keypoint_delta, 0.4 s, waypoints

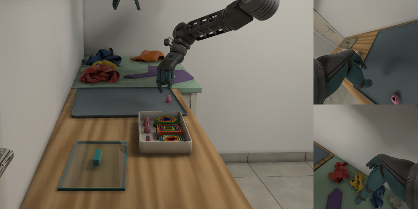R -146 98 2101, -1 100 -1, -99 -1 -11, 96, tips 15 -12 123, 21 106 124, 4 106 125, -13 107 122. L 41 364 1512, 0 100 0, 57 -1 82, 24, tips 15 -20 124, 16 -73 126, 6 -44 74, -10 -40 66. Base. Camera 447, 1 27 96, 100 -2 0

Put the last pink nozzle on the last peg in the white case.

R500500500500500499500500499 L517518576507499500493499500t500500500i500499500m500500500r500500499
